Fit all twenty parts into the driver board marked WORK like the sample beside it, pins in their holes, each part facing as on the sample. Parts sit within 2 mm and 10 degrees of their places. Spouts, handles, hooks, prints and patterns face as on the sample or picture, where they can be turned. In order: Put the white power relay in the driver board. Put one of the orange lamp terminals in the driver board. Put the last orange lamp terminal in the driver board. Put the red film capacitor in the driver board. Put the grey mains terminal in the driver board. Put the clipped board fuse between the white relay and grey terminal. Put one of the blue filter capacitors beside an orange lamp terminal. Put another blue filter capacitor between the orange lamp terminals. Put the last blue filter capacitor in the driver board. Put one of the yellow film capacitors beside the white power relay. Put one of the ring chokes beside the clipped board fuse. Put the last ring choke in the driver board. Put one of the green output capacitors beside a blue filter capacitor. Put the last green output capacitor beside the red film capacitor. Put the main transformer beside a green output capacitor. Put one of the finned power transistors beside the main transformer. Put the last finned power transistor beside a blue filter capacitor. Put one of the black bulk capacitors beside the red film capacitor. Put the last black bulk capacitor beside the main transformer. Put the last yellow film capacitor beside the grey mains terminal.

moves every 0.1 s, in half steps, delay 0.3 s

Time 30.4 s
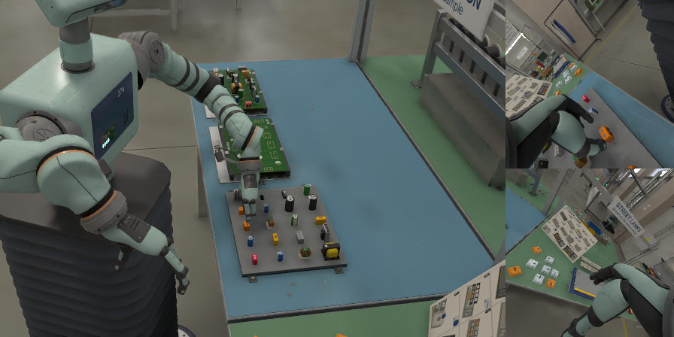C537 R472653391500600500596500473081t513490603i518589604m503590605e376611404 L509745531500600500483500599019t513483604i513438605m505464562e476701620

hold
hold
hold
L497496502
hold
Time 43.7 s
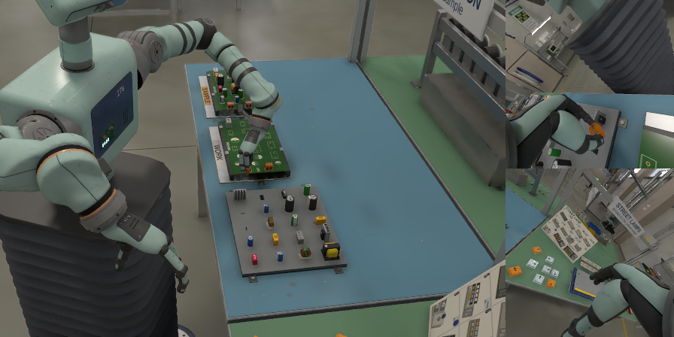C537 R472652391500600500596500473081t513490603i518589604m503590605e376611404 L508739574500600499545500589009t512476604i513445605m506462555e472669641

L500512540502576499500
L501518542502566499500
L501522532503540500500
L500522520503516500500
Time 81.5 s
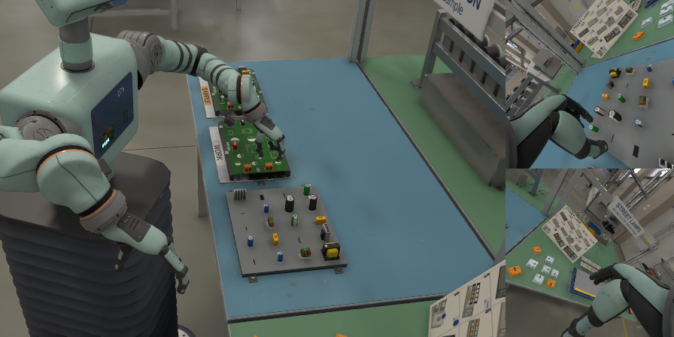C537 R472653391500600500596500473081t513490603i518589604m503590605e376611405 L523721563500600500406500535023t513485604i513436605m506464563e467687636

L487498452
L484498435t500497500i500502500
L478496414t500495500i500504500
L474496399
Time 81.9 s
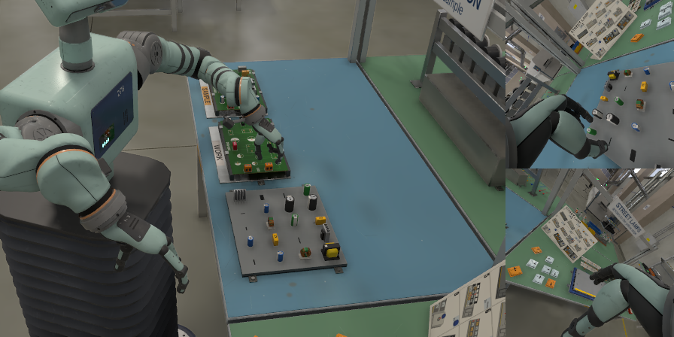C537 R472652391500600500596500473081t513490603i518589604m503590605e376611405 L522721558500600500406500535023t513485604i513436605m506464563e469689634

L473498390t500496500i500503500
L470502387i500501500
L471514392t500495499i500505500m500500498
L474532402t499500500i500499500m499500500
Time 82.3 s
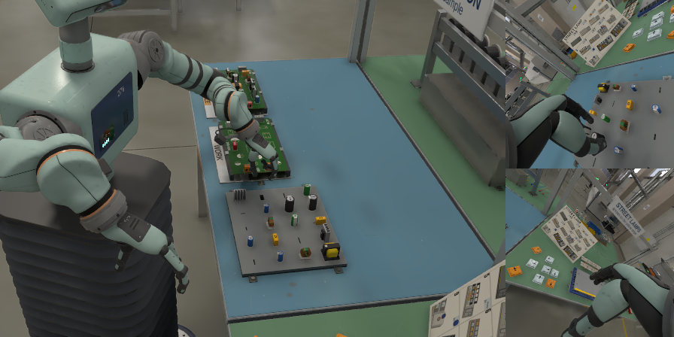C537 R472653391500600500596500473081t513490603i518589604m503590605e376611405 L518721539500600500406500534017t513481605i513440605m506464563e480698620

L483562440t500496499i500503499m500500499
L492586479t500501500i500499500m500500501
L497584500t500501500
L499570506
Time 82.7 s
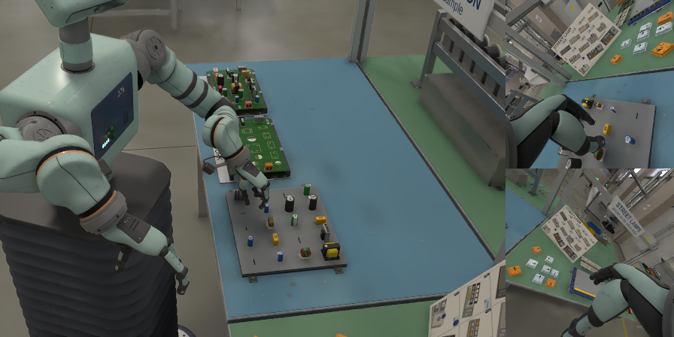C537 R472653391500600500596500473081t513490603i518589604m503590605e376611405 L512727516500600501406500535013t513478604i513442605m505464562e487707596

L499548506
L500528503e499498508
L500512503
hold
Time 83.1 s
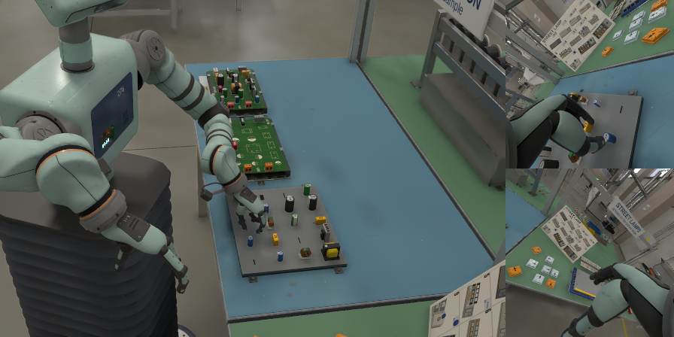C537 R472652391500600500596500473081t513490603i518589604m503590605e376611405 L512744514500600500406500535014t513479604i513441605m505464562e483711596

L498498504
hold
hold
hold
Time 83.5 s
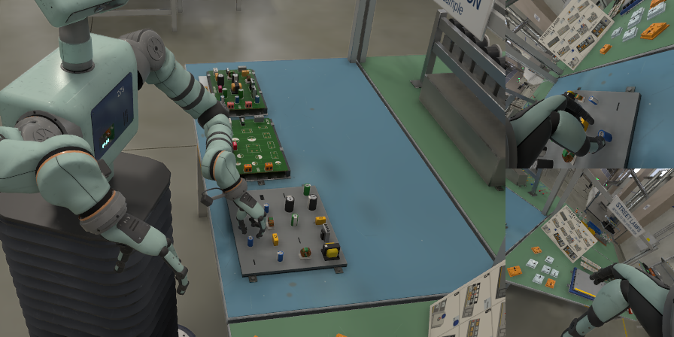C537 R472653391500600500596500473081t513490603i518589604m503590605e376611405 L512747514500600500406500535014t513479604i513441605m505464562e483711597

hold
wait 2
L499506506
L499516506
L501520504
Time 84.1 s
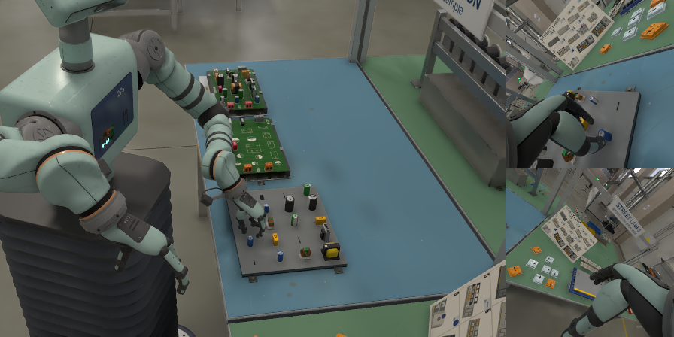C537 R472653391500600500596500473081t513490603i518589604m503590605e376611405 L512747514500600500406500535014t513479604i513441605m505464562e483711597

L500518503
L498514501
L498510501t500498500i500501500
Lt500496500i500503500
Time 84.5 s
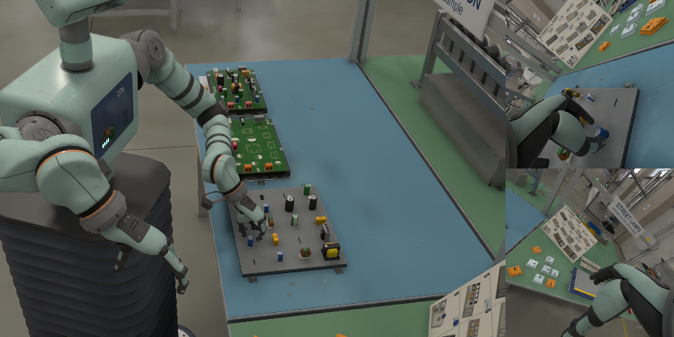C537 R472653391500600500596500473081t513490603i518589604m503590605e376611405 L512750515500600500406500535014t513479604i513441605m505464562e482711598

hold
Lt500496500i500503500
Li500503500
Lt500497500i500503500
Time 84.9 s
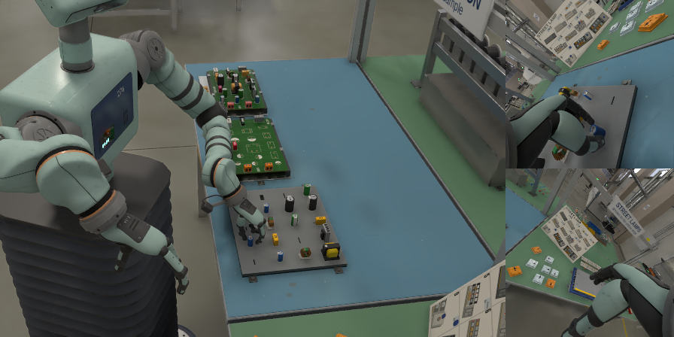C537 R472653391500600500596500473081t513490603i518589604m503590605e376611405 L512753515500600500406500535011t513477604i513443605m505464562e481711598

Lt500497500i500503500
Lt500497500i500504500
Lt500497500
Lt499500500i500501500
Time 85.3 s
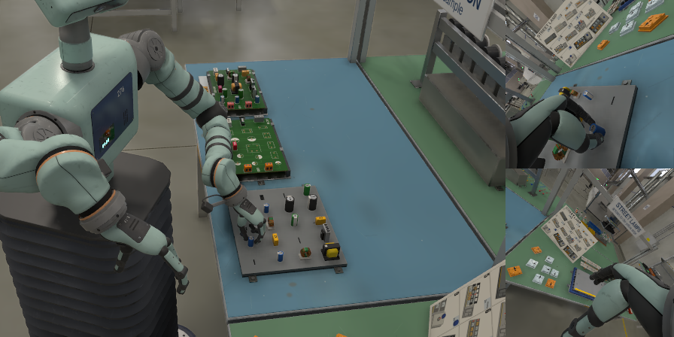C537 R472653391500600500596500473081t513490603i518589604m503590605e376611405 L512753515500600500406500535006t513473604i513446605m505464562e481711598

Lt500496499i500504499m500500498
Lt500495498m500500497
L500496503t501493498i501506498
L500484503m500500497
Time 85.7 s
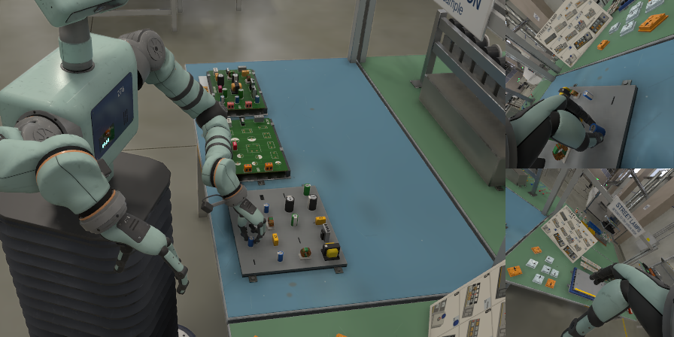C537 R472653391500600500596500473081t513490603i518589604m503590605e376611405 L512752515500600500406500535005t513473605i513447605m505464562e481711598

L498468504m500500497
L501450514
L507438532m500500497e512480523
L515446564e510464557
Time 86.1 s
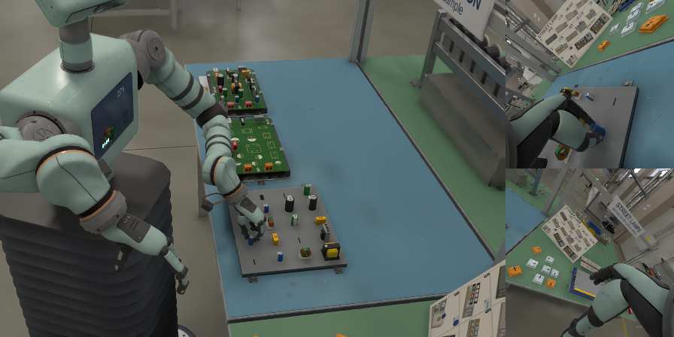C537 R472653391500600500596500473081t513490603i518589604m503590605e376611405 L512750515500600500406500535003t513472604i513448605m505463559e481711598

L522464596e497450590
L525482614e482440603
L526492618e471430604
L526496618e466420598
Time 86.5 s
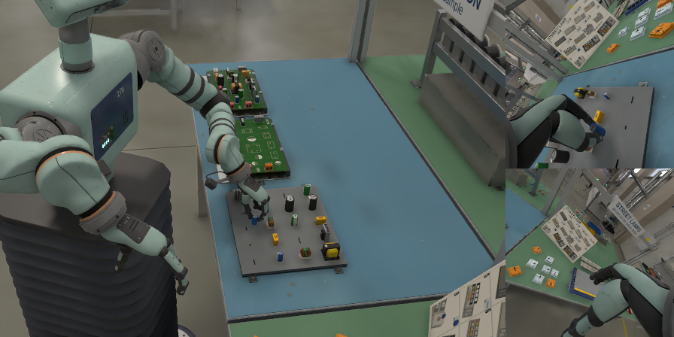C537 R472653391500600500596500473081t513490603i518589604m503590605e376611405 L514740522500600500406500535003t513472604i513448605m506463556e483707605

L528498617
L528498617
L528498617502500499500
L528498617
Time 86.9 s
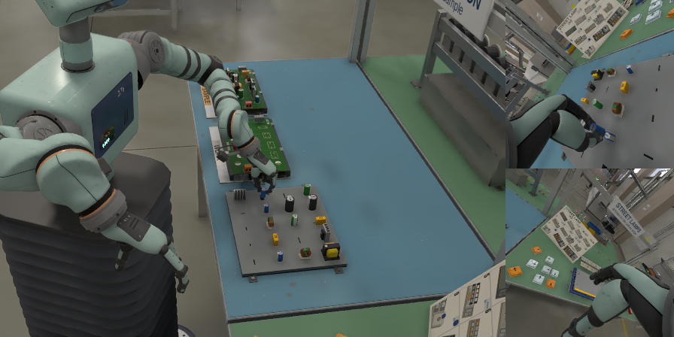C537 R472652391500600500596500473081t513490603i518589604m503590605e376611405 L520738551500600500406500535003t513472604i513448605m506463555e477691628

L528498617
L526500611
L523506603
L518514584
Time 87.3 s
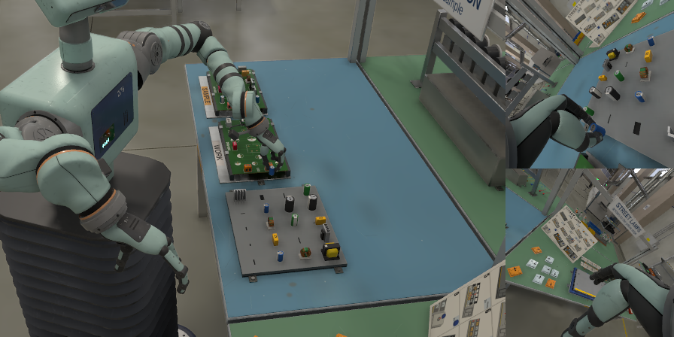C537 R472653391500600500596500473081t513490603i518589604m503590605e376611405 L527738577500600500406500535003t513472604i513448605m506463555e468671643

L514522562
L509524536
L501520514
L498510504
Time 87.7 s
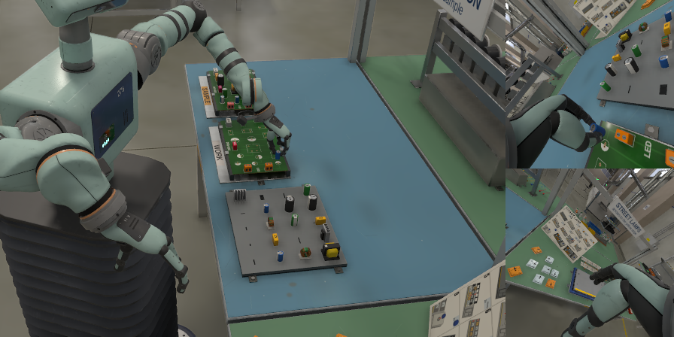C537 R472652391500600500596500473081t513490603i518589604m503590605e376611405 L532741597500600500406500535003t513472604i513448605m506463555e464657647

hold
hold
L499496498
hold
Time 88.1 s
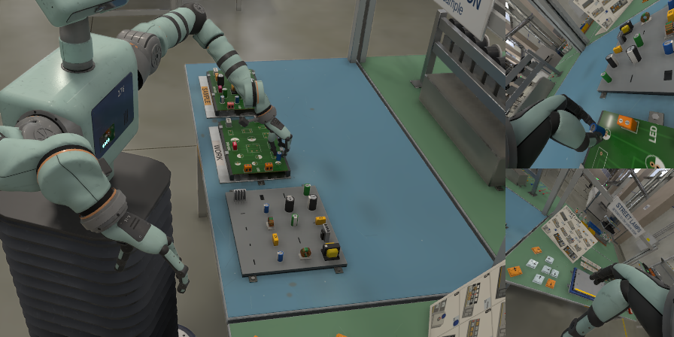C537 R472652391500600500596500473081t513490603i518589604m503590605e376611405 L533745601500600500406500535003t513472604i513448605m506463555e463659647

hold
hold
L499496498
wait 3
L496502501
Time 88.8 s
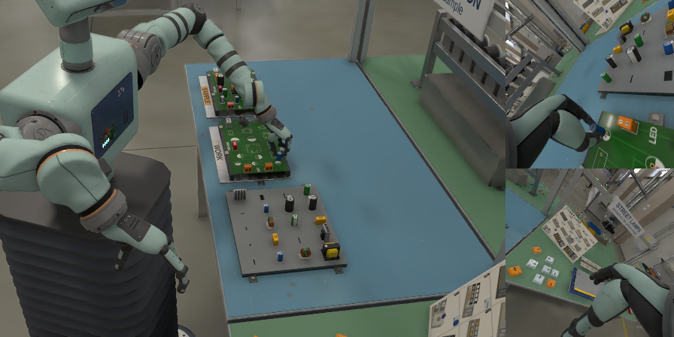C537 R472652391500600500596500473081t513490603i518589604m503590605e376611405 L533745600500600500406500535003t513472604i513448605m506463555e464659647

L494508502
L497506502
L500502500
L500502500499500498500
L500502500
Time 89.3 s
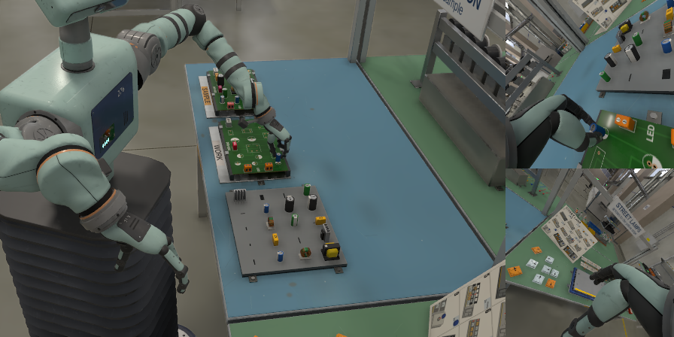C537 R472652391500600500596500473081t513490603i518589604m503590605e376611405 L532746600500600500406500535003t513472604i513448605m506463555e463660647

L500502500
L497502500
L497504500
hold
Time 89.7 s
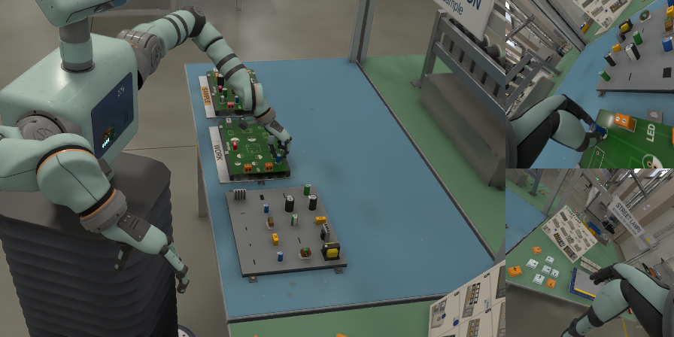C537 R472652391500600500596500473081t513490603i518589604m503590605e376611405 L532747600501600500406501535003t513472604i513448605m506463555e463661647

L498502501
hold
hold
L498496501
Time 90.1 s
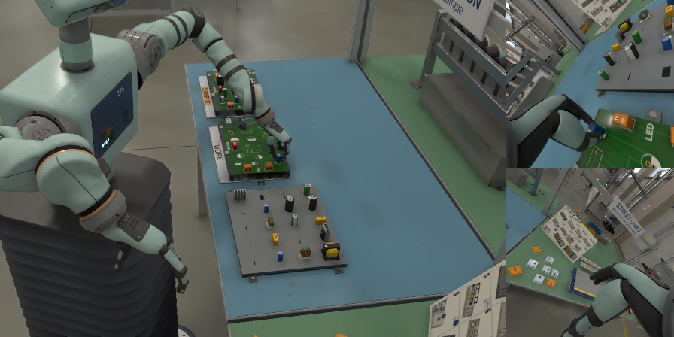C537 R472652391500600500596500473081t513490603i518589604m503590605e376611405 L532748600501600500406501535003t513472604i513448605m506463555e463662646

L498492501
L497494500498498497500
L497496500496496495500
L498498501498496497500
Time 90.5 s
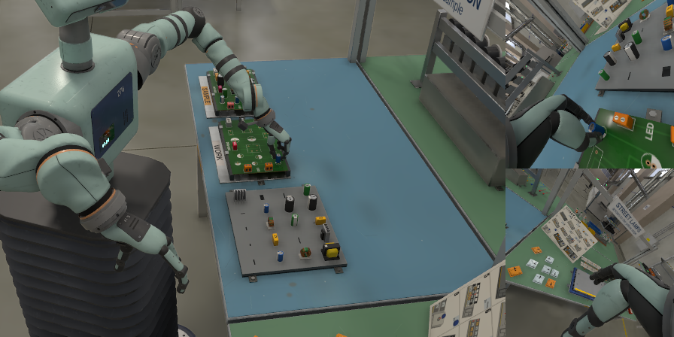C537 R472652391500600500596500473081t513490603i518589604m503590605e376611405 L532748601501600500406501535003t513472604i513448605m506463555e463662646

L498500501
L500502500
L500502500
hold
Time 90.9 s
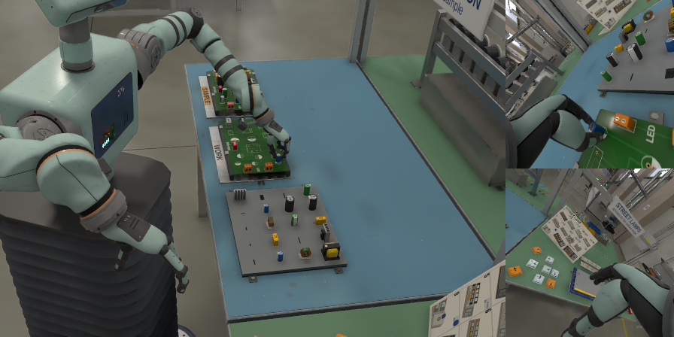C537 R472652391500600500596500473081t513490603i518589604m503590605e376611405 L532747601503600498406503533003t513472604i513448605m506463555e461663647

L498500501
L498500501
hold
hold
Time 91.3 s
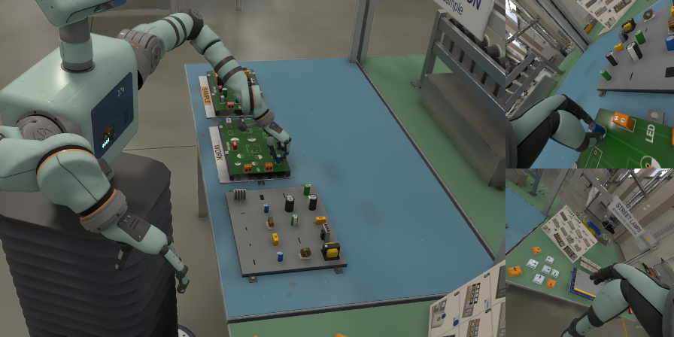C537 R472652391500600500596500473081t513490603i518589604m503590605e376611405 L532748601503600498405503533003t513472604i513448605m506463555e461664647

L498498501
L498500501
hold
L499500498
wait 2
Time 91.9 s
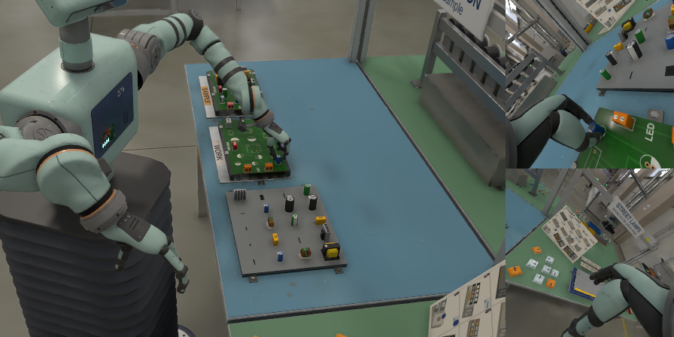C537 R472652391500600500596500473081t513490603i518589604m503590605e376611405 L532749601503600498405503533003t513472604i513448605m506463555e461664647

Lt501495499i500503499
Lt500498500i500501500
Lt500501500i500499500
Lt500502500i500499500
Lt500502500i500498500
Lt500503500i500498500
Li500498500
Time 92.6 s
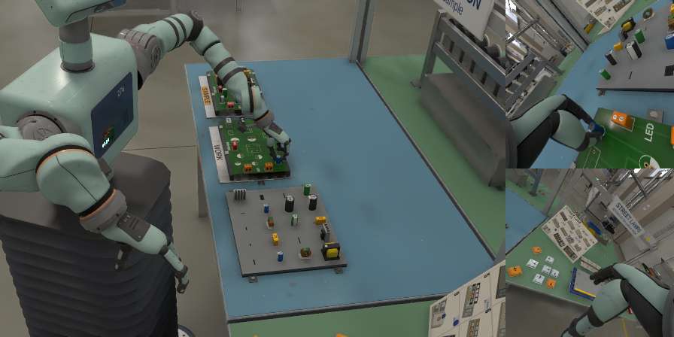C537 R472652391500600500596500473081t513490603i518589604m503590605e376611405 L532749601503600498405503533005t513472604i513447605m506463555e461665647

Lt500503500m500500502
Lt500503500i500499500m500499503
Li500499500m500500505
L498496501m500500504
L498488501i499499500m500501503
L498478501m500500502
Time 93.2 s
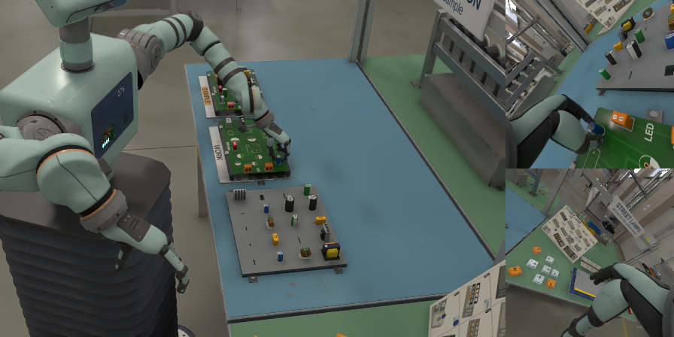C537 R472652391500600500596500473081t513490603i518589604m503590605e376611405 L532749601503600498405503533010t513476604i513445605m506463557e461665647

L497464500
L497454492m500500501
L495464466
L488480434t500502500i500499500
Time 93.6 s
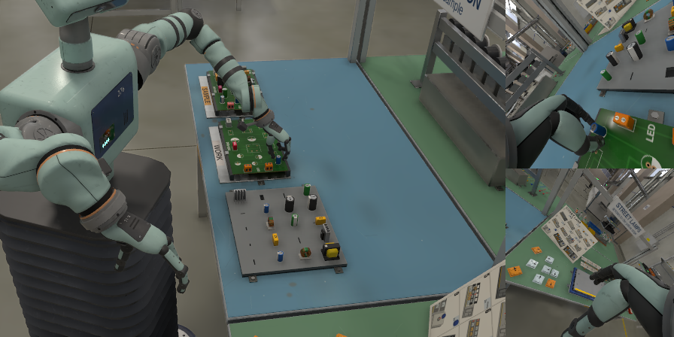C537 R472652391500600500596500473081t513490603i518589604m503590605e376611405 L532747601503600498405503532011t513478604i513444605m506464561e461663647

L482490409501500502500e516550488
L478494394i500499500e526568478
L477496387501500502500e532580469
L479498386502500503500
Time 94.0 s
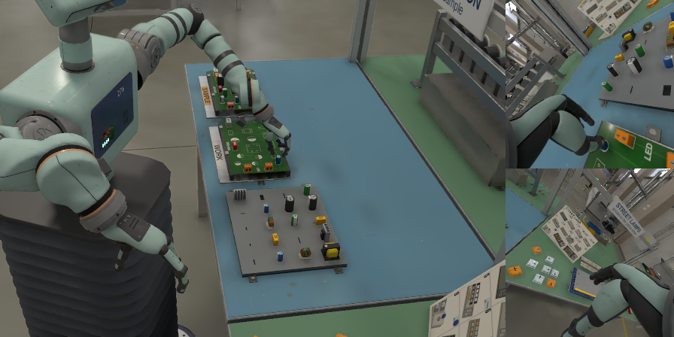C537 R472652391500600500596500473081t513490603i518589604m503590605e376611405 L531741593503600498405503532012t513478604i512443605m506464562e462661647

L480500390
L479504398
L482512416500500503500
L486520438
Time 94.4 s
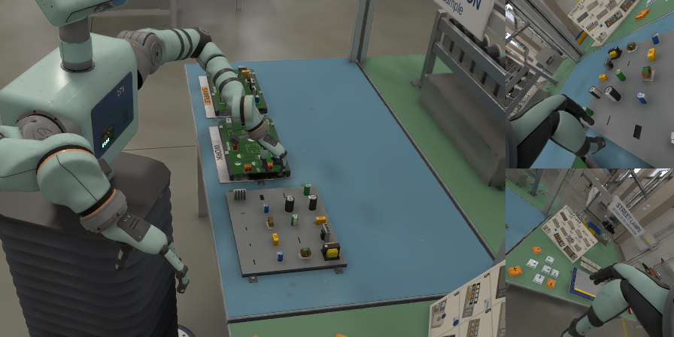C537 R472652391500600500596500473081t513490603i518589604m503590605e376611405 L527740572502600500405502532014t512479604i512442605m506464562e469678640

L491522464
L495518486
L498510497
hold
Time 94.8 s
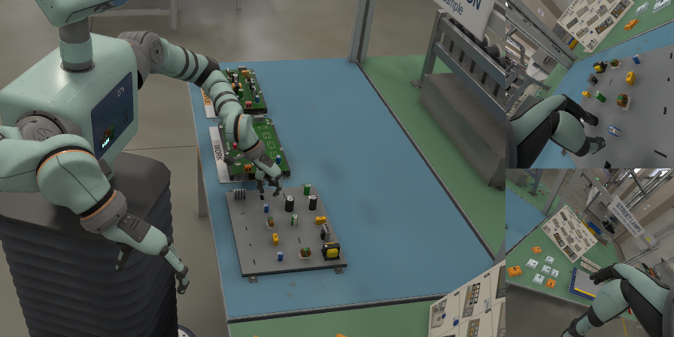C537 R472653391500600500596500473081t513490603i518589604m503590605e376611405 L523744550499600500405499532014t512480604i512442605m506464562e475694628

hold
hold
hold
hold
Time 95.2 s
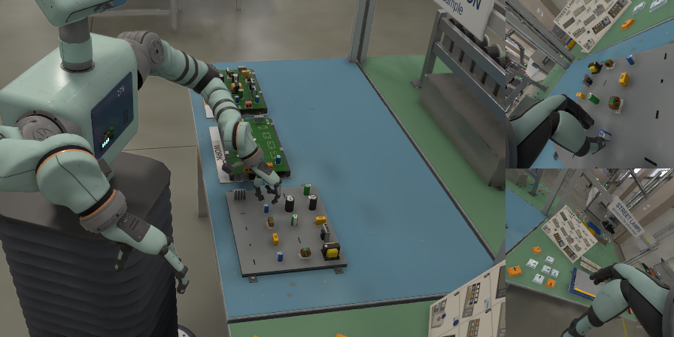C537 R472652391500600500596500473081t513490603i518589604m503590605e376611405 L523747548499600500405499532014t512480604i512442605m506464562e475697625

L498498504
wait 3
L498506501
L500514503
L500518503
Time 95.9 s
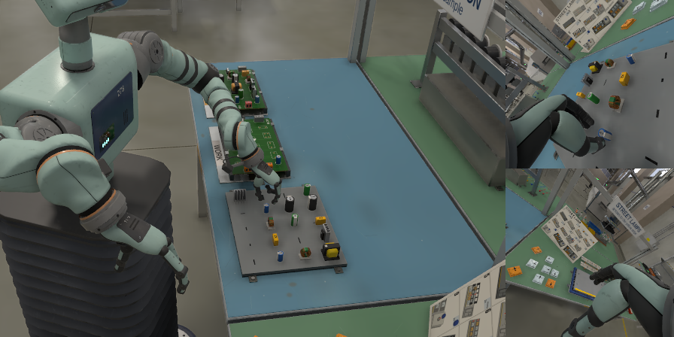C537 R472653391500600500596500473081t513490603i518589604m503590605e376611405 L523747548499600500405499532014t512480604i512442605m506464562e474697626

L497518502
L498514501
L498510501t500497500i500502500
Lt500495500i500504500
